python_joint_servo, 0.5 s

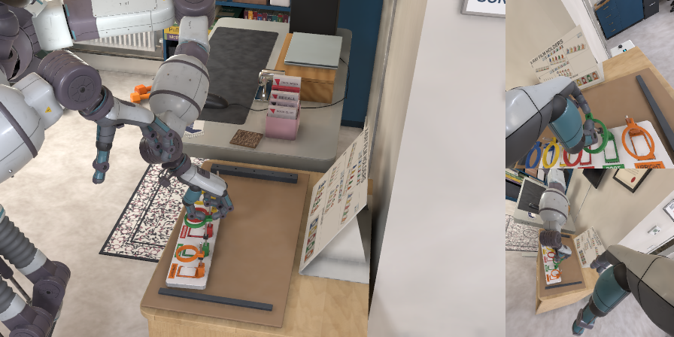R joints 82 91 -29 130 111 -74 -2, 477 -341 524, 0 0 -100, 72 70 0, 119, tips 21 -14 152, 30 130 154, 6 130 155. L joints 123 19 -124 121 -134 79 -54, 598 -25 149, 0 1 -100, -98 -21 0, 6, tips 24 -39 133, 27 -74 135, 9 -56 78. Torso joints 470. Camera 739 -1412 1230, -2 84 -55, 100 4 3
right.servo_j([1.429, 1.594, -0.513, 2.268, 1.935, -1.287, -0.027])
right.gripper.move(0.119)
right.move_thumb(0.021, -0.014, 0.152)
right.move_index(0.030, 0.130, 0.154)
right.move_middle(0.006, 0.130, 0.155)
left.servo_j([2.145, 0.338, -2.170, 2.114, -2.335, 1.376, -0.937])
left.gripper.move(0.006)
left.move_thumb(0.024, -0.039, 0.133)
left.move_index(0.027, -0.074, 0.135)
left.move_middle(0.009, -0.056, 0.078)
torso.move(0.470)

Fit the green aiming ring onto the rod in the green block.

right.servo_j([1.430, 1.593, -0.512, 2.269, 1.933, -1.290, -0.025])
left.servo_j([2.153, 0.390, -2.212, 2.158, -2.441, 1.265, -1.035])
left.gripper.move(0.000)
left.move_thumb(0.025, -0.044, 0.130)
left.move_index(0.028, -0.069, 0.133)
